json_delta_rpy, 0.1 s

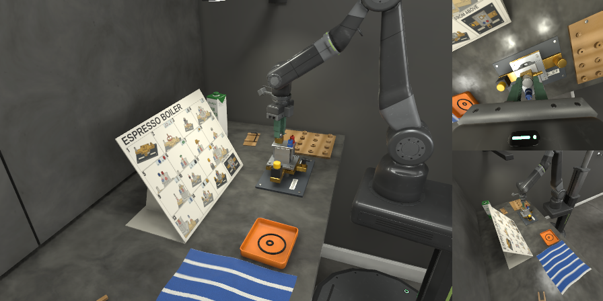R 475 -9 174, 0 0 -100, -16 -99 0, 23. Base. Camera 83 992 664, 47 -75 -46, -86 -51 -4

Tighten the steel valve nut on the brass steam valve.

{"arm": {"rotation": {"roll": 0.0, "pitch": 0.0, "yaw": -12.7}, "grip": 0.00}}
